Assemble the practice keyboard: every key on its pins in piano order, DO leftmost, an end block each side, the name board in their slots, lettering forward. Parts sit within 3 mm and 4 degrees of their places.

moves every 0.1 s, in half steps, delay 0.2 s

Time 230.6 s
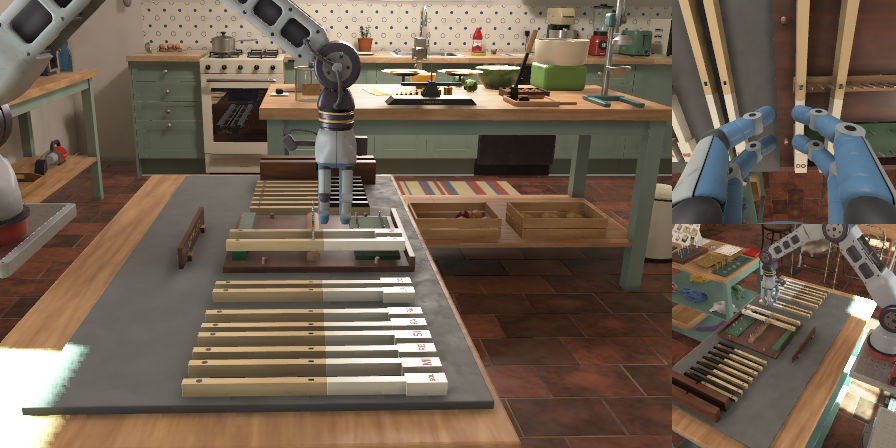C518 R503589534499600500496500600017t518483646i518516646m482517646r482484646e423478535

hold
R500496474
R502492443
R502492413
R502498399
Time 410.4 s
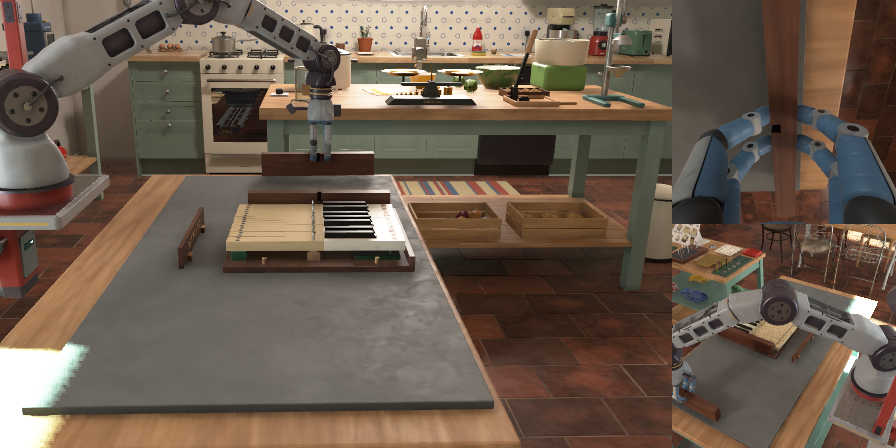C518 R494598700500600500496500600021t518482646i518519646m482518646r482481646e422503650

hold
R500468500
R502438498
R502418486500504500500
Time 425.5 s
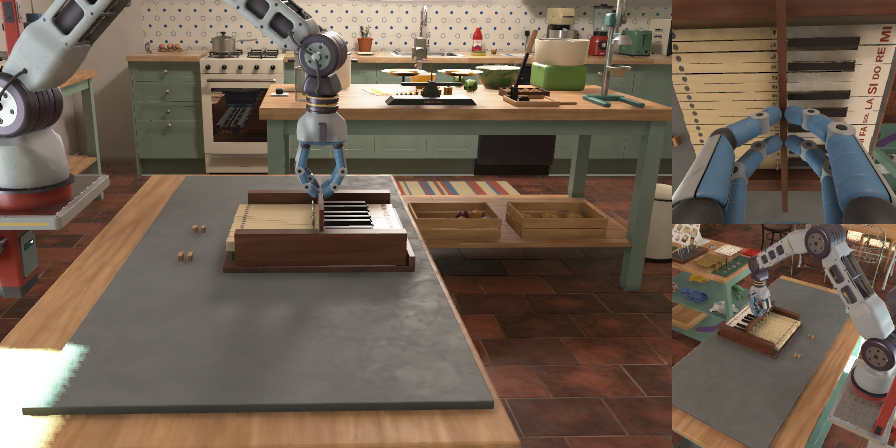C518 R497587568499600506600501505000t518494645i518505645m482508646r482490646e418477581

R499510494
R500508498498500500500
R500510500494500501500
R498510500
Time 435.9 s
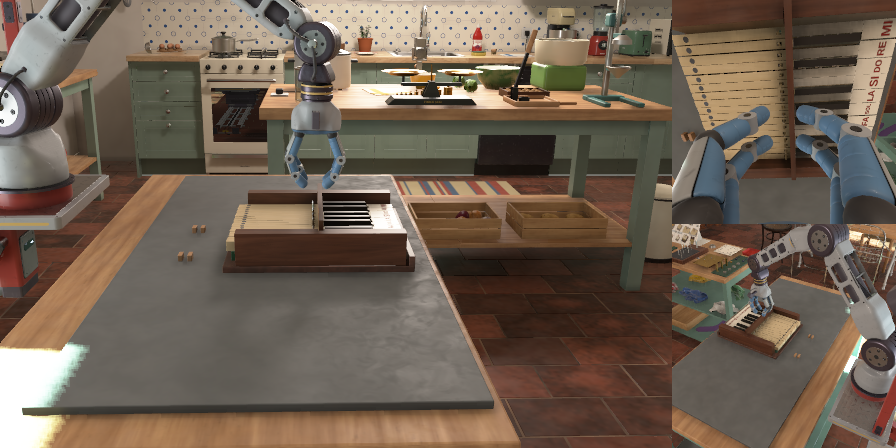C518 R493580568499600500600501501031t519476647i518523646m482523647r482477646e414473584

R425452496
R435464497
R451472499
R476486499
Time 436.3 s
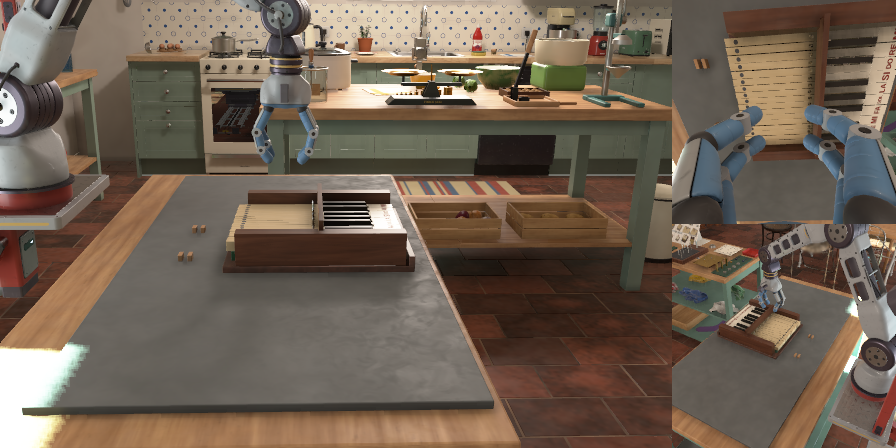C518 R477569567499600500600501500044t519470647i518530646m482530647r482470646e397461585

hold
hold
R500500500
hold
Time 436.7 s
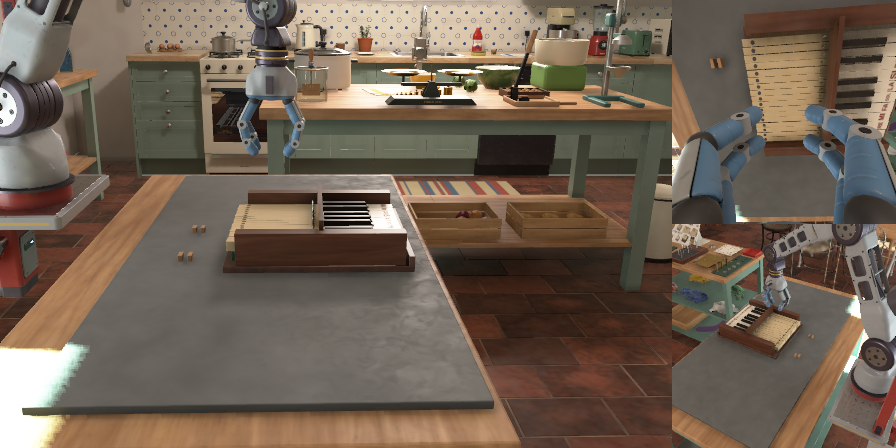C518 R473567567499600500600501501044t519470647i518530646m482530647r482470646e394459586

hold
hold
hold
hold
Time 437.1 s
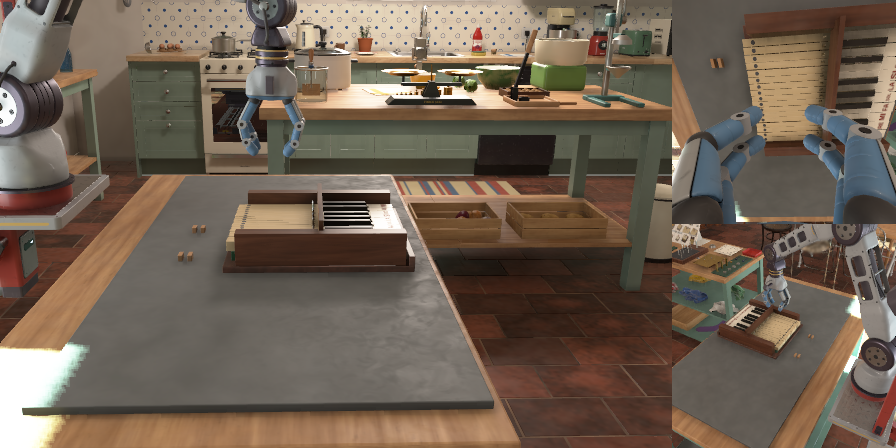C518 R473567567499600500600501501044t519470647i518530646m482530647r482470646e394459586

hold
hold
hold
hold
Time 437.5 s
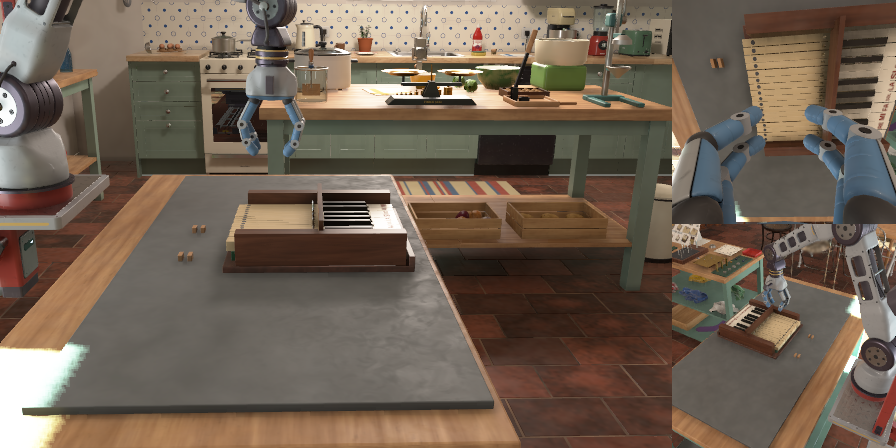C518 R473567567499600500600501501044t519470647i518530646m482530647r482470646e394459586

done
